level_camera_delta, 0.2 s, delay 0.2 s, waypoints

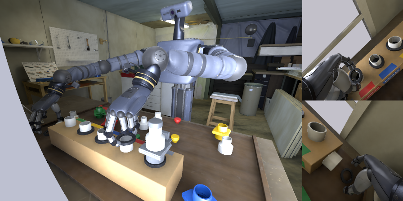R -434 277 529, -1 100 -2, -36 -2 -93, 77, tips 15 1 124, 24 92 126, 6 92 125, -10 41 65, -22 39 59. L -72 197 321, -2 100 -1, 66 2 75, 48, tips 15 -9 124, 23 -72 125, 6 -73 125, -10 -42 57, -21 -41 52. Base. Camera 321, 0 29 96, 100 0 0

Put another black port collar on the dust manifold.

R500499500500500500501t500499501i500500500m500500500r500500500l500500500 L500510500500501500485t501492500i500504500m500504499r500501500l500501501 B500500500
